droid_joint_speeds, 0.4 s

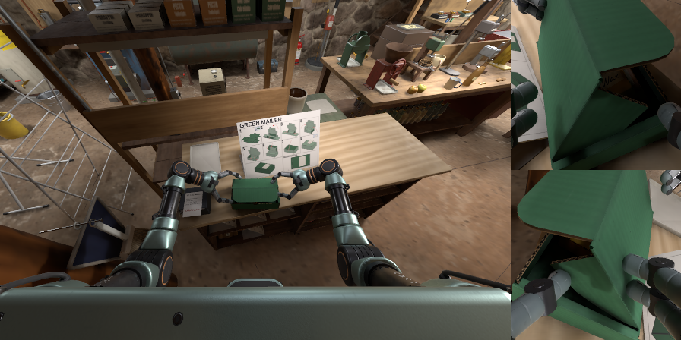R joints 17 6 76 60 -91 -34, 516 -95 968, 3 81 -59, 81 32 48, 42, tips 0 -29 145, 12 28 146, -12 32 147. L joints 15 6 79 60 -90 -32, 512 95 968, 5 -81 -59, -83 30 -48, 95, tips 0 58 144, 12 -53 147, -12 -55 146. Torso joints 866. Base. Head 0 53. Camera 127 0 1619, 60 0 -80, 0 -100 0

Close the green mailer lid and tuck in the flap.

[0.11, 0.01, -0.15, 0.00, -0.18, 0.22, 0.16, 0.000, -0.080, -0.002, 0.000, 0.066, 0.001, 0.000, 0.086, -0.005, 0.10, 0.01, -0.14, 0.02, -0.18, 0.22, 0.25, 0.000, -0.022, 0.005, 0.000, 0.000, 0.000, 0.000, 0.002, -0.002, 0.000, 0.000, 0.000, 0.000, 0.00, 0.00]
